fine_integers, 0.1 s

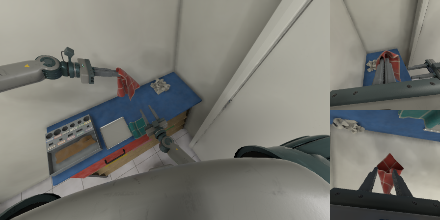R 534 24 977, 95 32 -1, -32 95 0, 49. L 652 129 1185, 25 -85 -47, -96 -29 1, 3. Base. Head -12 58. Camera 122 -13 1608, 51 -11 -85, -21 -98 0
53375,2425,97691,-2584,15651,2490,4886,65171,12872,118473,18205,-13457,10838,266,0,0,0,-2101,10138

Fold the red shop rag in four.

53536,5652,99473,-1441,15572,1381,4886,65174,12872,118476,18193,-13462,10841,97,2,-4,-3,-2101,10137
